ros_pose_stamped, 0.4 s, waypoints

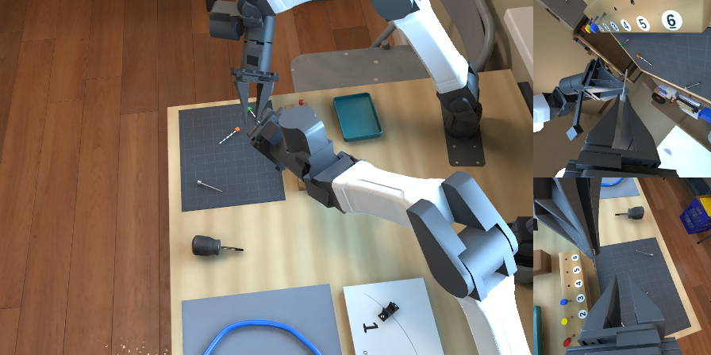R 478 -231 108, 13 70 -70, 97 5 23, 18. L 435 -185 117, 54 -78 -32, 64 63 -45, 9. Camera 364 576 1045, 7 -58 -81, -100 -4 -5
right_pose: {position: {x: 0.4779, y: -0.2312, z: 0.1077}, orientation: {x: -0.603, y: -0.696, z: -0.337, w: 0.196}}
right_gripper: {position: 0.0177}
left_pose: {position: {x: 0.4354, y: -0.1849, z: 0.1171}, orientation: {x: 0.189, y: 0.790, z: -0.389, w: 0.436}}
left_gripper: {position: 0.0088}

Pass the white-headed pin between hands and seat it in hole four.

right_pose: {position: {x: 0.4797, y: -0.2452, z: 0.0947}, orientation: {x: -0.596, y: -0.754, z: -0.248, w: 0.120}}
left_pose: {position: {x: 0.4061, y: -0.1950, z: 0.1242}, orientation: {x: 0.288, y: 0.808, z: -0.317, w: 0.405}}
left_gripper: {position: 0.0047}
